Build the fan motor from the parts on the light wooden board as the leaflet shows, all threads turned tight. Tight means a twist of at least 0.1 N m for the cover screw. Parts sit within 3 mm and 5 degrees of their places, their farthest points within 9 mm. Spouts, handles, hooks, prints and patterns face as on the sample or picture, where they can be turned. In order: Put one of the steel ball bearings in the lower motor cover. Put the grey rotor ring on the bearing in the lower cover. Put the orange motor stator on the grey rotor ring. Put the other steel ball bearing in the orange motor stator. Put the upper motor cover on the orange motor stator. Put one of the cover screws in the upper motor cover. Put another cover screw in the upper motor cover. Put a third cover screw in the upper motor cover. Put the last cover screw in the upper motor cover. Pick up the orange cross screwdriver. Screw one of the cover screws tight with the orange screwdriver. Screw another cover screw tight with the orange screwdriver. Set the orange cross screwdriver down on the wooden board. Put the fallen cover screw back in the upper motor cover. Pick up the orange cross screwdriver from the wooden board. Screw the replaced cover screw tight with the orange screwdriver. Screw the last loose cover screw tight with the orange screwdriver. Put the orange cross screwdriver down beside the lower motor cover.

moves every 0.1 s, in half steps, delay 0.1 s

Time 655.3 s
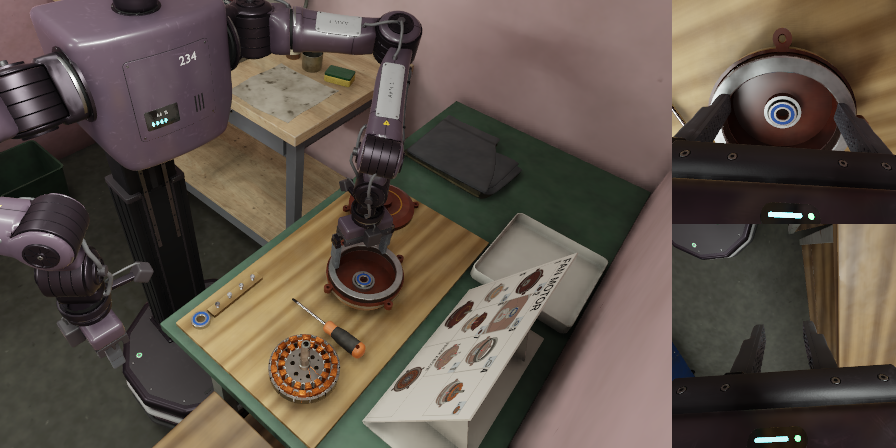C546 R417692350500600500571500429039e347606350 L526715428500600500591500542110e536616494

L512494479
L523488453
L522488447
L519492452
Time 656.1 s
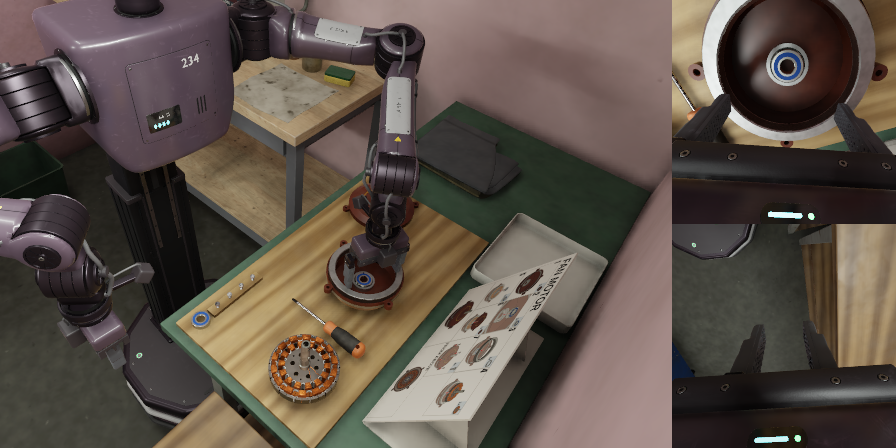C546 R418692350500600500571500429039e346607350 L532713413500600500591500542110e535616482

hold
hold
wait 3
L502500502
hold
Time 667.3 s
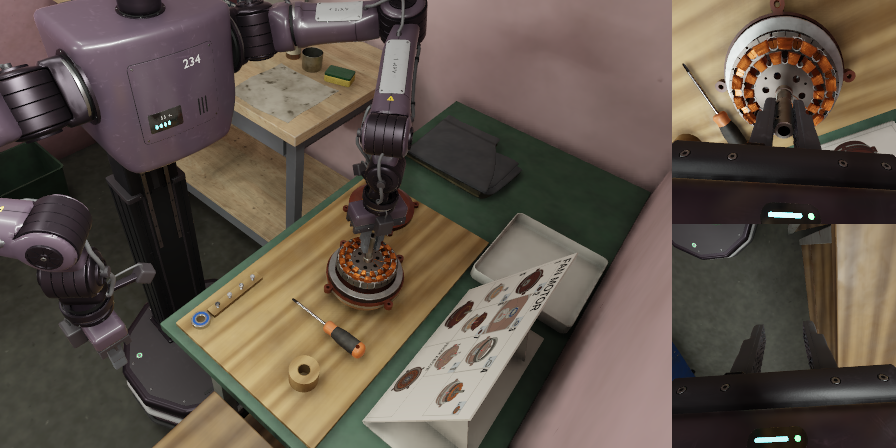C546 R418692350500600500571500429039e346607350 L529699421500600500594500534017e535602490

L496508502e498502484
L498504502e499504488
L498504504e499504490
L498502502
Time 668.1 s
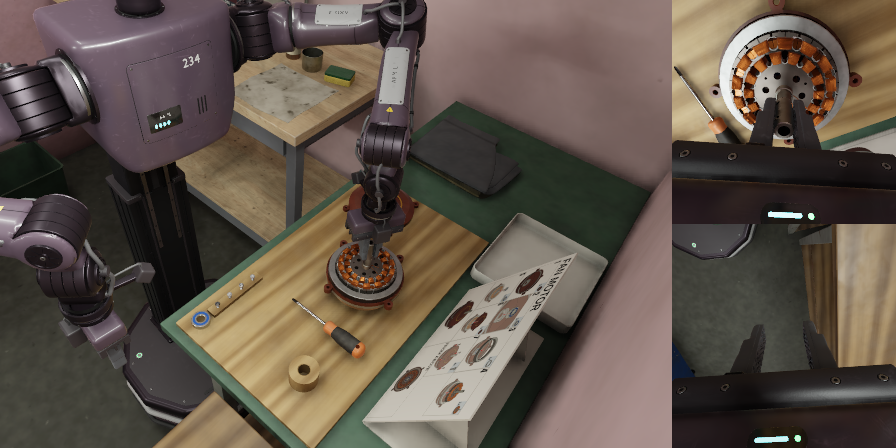C546 R418692350500600500571500429039e346607350 L529703421500600500594500534017e535604488

L496498502
L496502502
L498508502
L498512502
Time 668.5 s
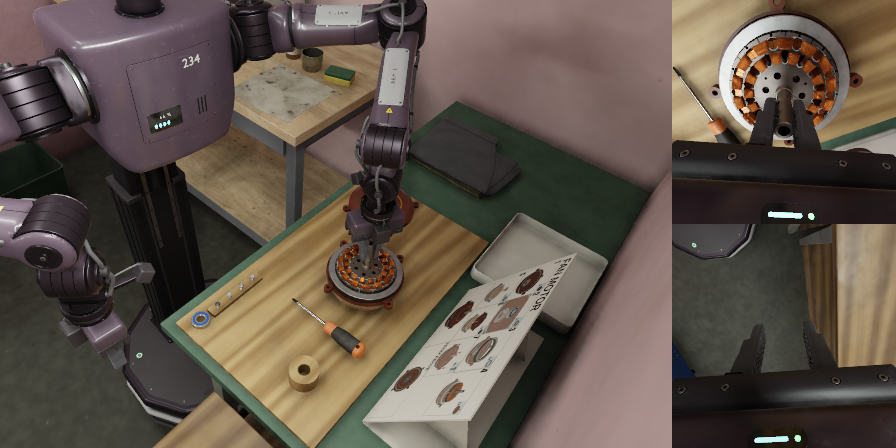C546 R418692350500600500571500429039e346607350 L529704421500600500594500534017e535604488

L498514502
L498516502
L498516502
L498516504
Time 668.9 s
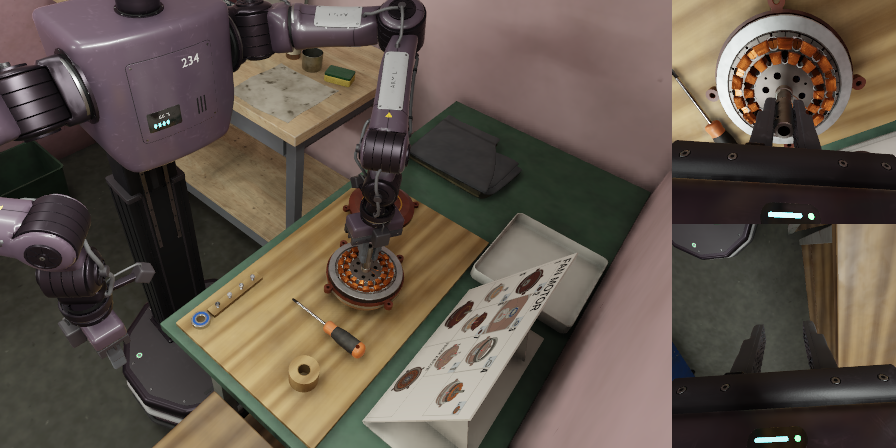C546 R418692350500600500571500429039e346607350 L529706421500600501594500534017e535605487

L498520504
L498522504
L498526504
hold
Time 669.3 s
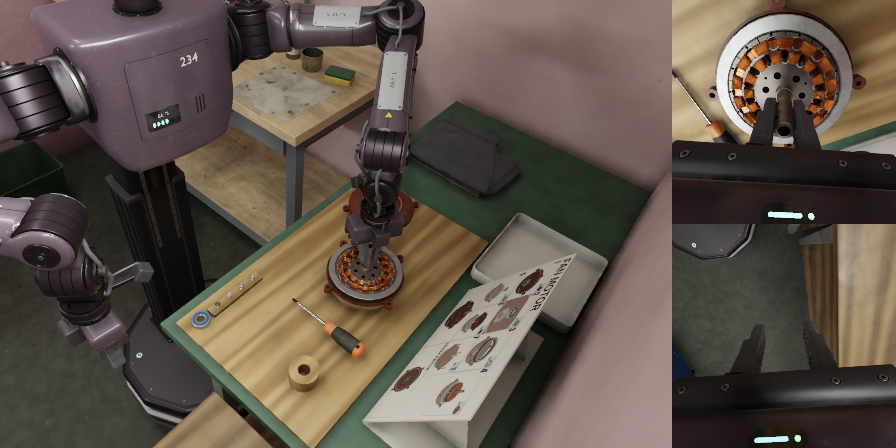C546 R417692350500600500571499429039e347607350 L529706421500600500594500534017e535605487

hold
hold
L497516506502500500515
L497502506
L497500506
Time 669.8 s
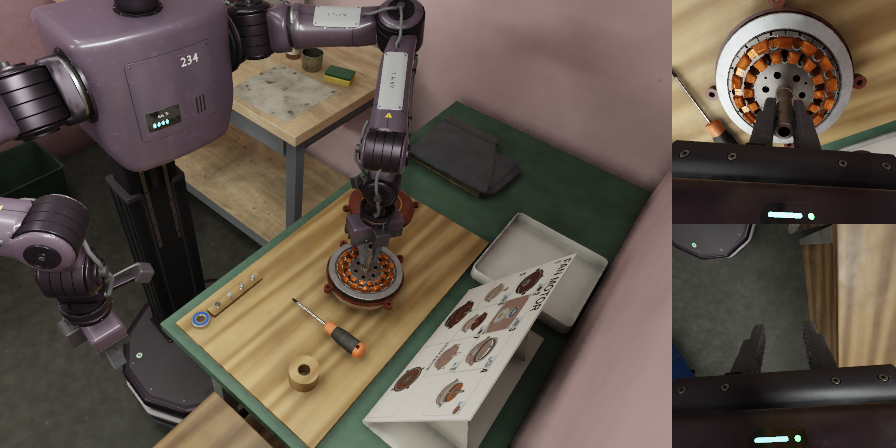C546 R418692350500600500571500429039e347607350 L529707421501600500594499534022e535606487

L498498504
hold
hold
L498498504
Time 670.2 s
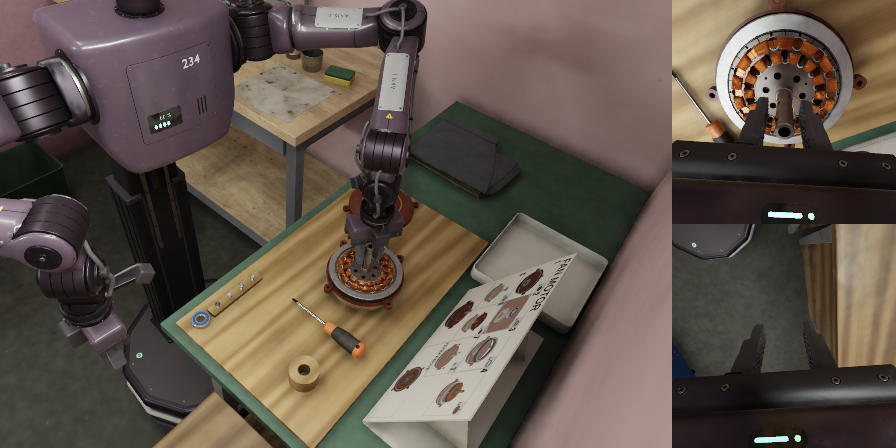C546 R418692350500600500570500429039e346607350 L529706421501600500594499534032e535605487

hold
hold
hold
L498478502500500500523
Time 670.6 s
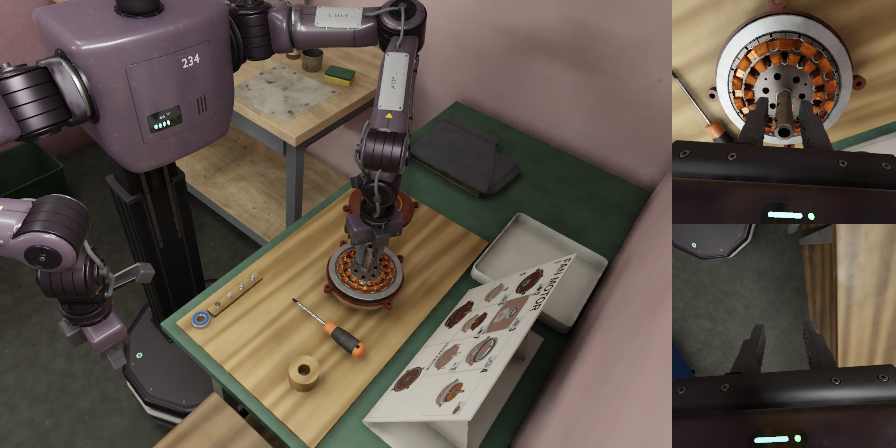C546 R418692350500600500571500429039e346607350 L529706421501600501594499534032e535605487

L496454502
L486430498498506500500
L469416494500512500500e487446495
L444424484500522500500e481438476
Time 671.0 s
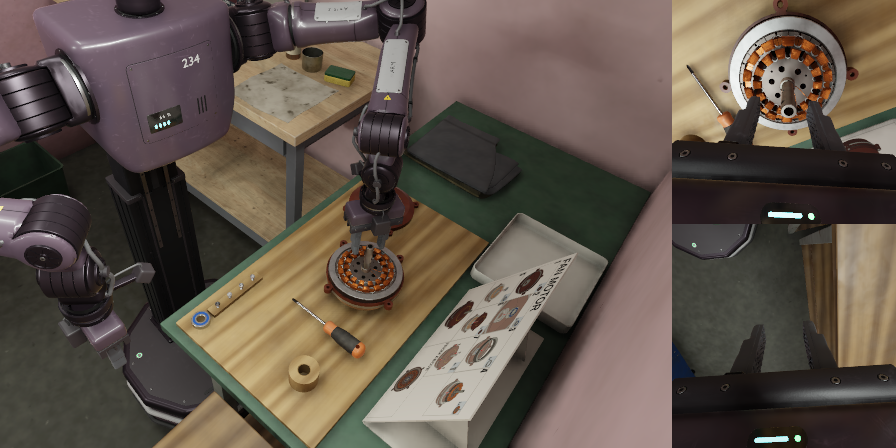C546 R418692350500600500571500429039e346607350 L526692420501600500595500530055e534598489

L419442475500532500500e481454462
L404468469500538502500e482474446
L400490467500540502500
L400512469500540500500
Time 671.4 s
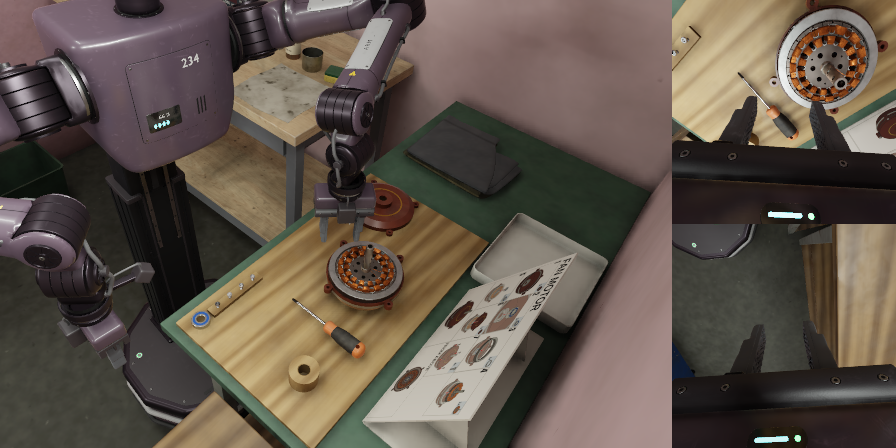C546 R417692350500600500571500429039e346607350 L506684413500600500600500503055e530591479

L402526469500540500500
L404536469500540500500e470510415
L406544471500538500500e464516414
L406548473500536502500e460522418
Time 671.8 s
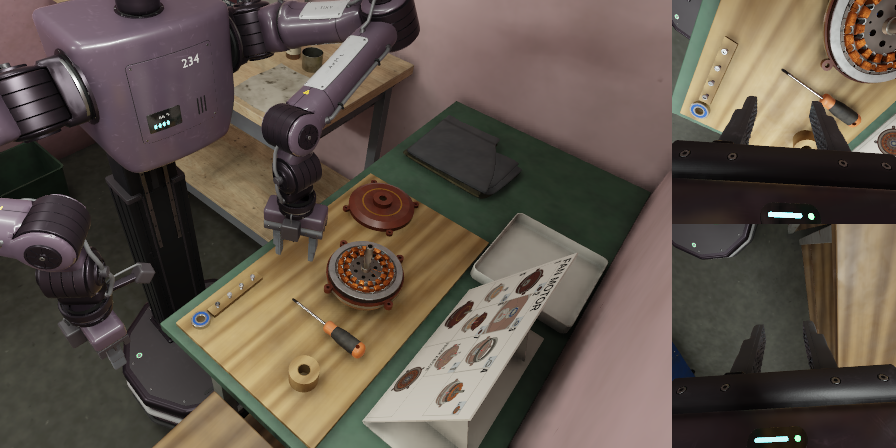C546 R418692350500600500571500429039e346607350 L487691406501600500597499476055e525592465

L408546472498536502500
L410546472498536500500
L410548472498536500500
L410548472498536500500
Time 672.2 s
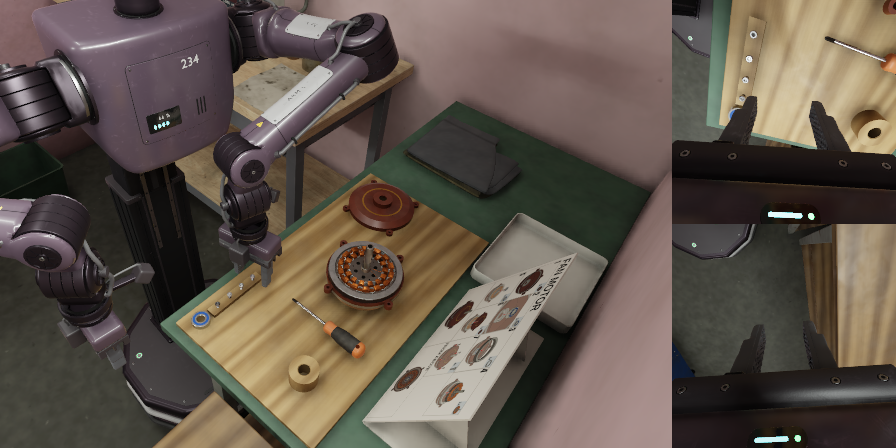C546 R418692350500600500571500429039e346607350 L464703398500600500585500447055e512599443

L412546472498536500500
L421540475500532500500
L431534480500528500500
L450524486498520502500
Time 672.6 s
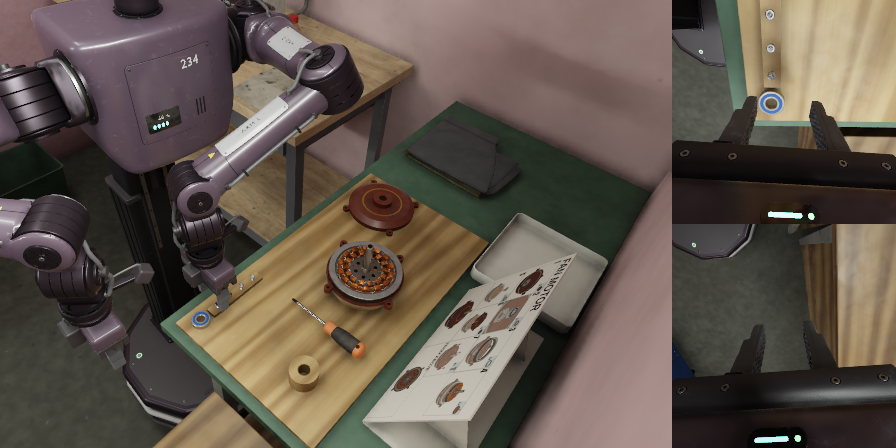C546 R417692350500600500571500429039e347607350 L446713392501600501569500427055e497606430

L469516492498512502500
L486508500498506500500
hold
L500498502500500500500
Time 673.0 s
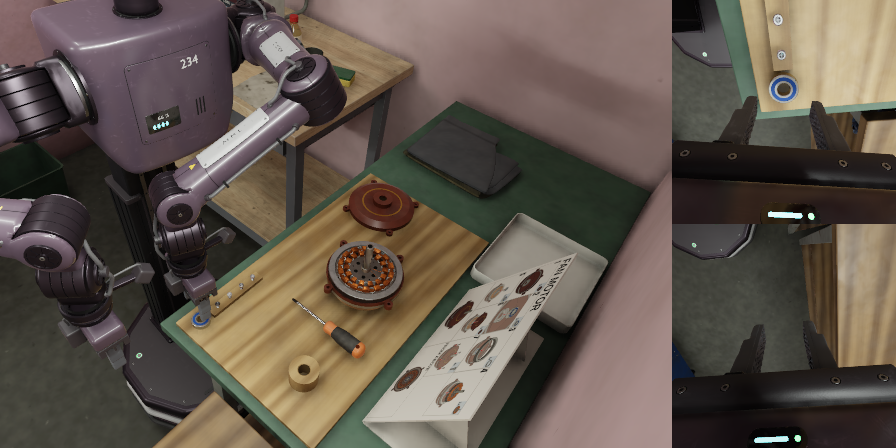C546 R418692350500600500571500429039e347607350 L442715390500600499564500423055e494608428

hold
hold
L500518504
L500540504
